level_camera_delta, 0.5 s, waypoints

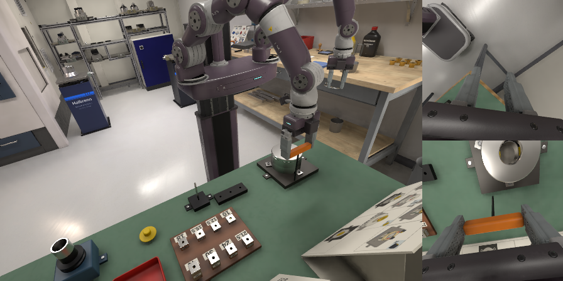R 224 403 528, 1 100 0, 89 -1 46, 89. L 517 359 912, 0 100 1, 91 1 -41, 40. Base. Camera 1420, -6 54 84, 99 12 0

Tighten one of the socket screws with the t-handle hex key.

R512489516499445500490 L500500500 B500500500
